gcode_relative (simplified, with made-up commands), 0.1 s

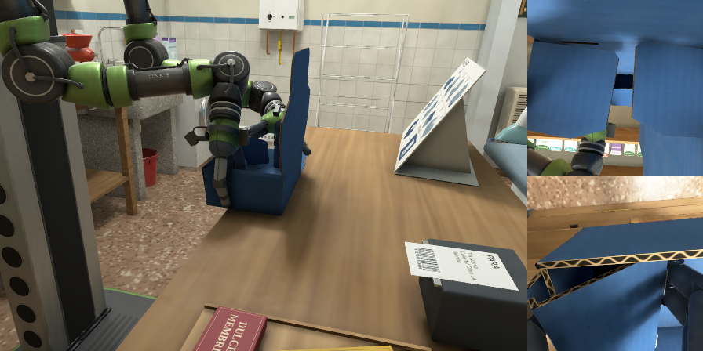R 479 -109 884, 10 0 -99, -2 100 0, 49, tips 0 -35 146, 12 32 146, -12 31 146. L 504 91 916, -1 -91 -42, 100 -2 2, 126, tips 0 97 131, 12 -84 140, -12 -88 137. Base. Camera 715 -779 1206, -23 90 -37, 97 25 3

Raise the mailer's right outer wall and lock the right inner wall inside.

T1 G91 G1 X0.0 Y0.0 Z0.0 A0.0 B0.0 C0.0 S34.1
T1 M100 (index) 0.0 1.8 1.1
T2 G91 G1 X1.5 Y-0.8 Z0.6
T2 M100 (thumb) 0.0 1.2 -1.1
T2 M100 (index) 0.0 -1.2 -1.0
T2 M100 (middle) 0.0 -1.2 -1.1
